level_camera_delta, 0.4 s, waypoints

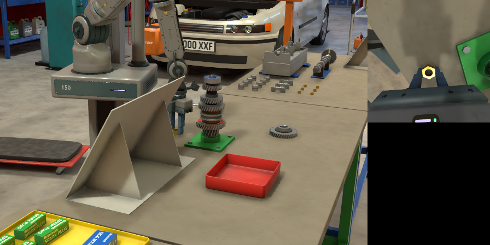R -18 605 1814, -1 100 1, 74 1 -67, 31. Base. Camera 1420, 0 30 95, 100 -1 0

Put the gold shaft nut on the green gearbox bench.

R500500500500500500518 B500500500
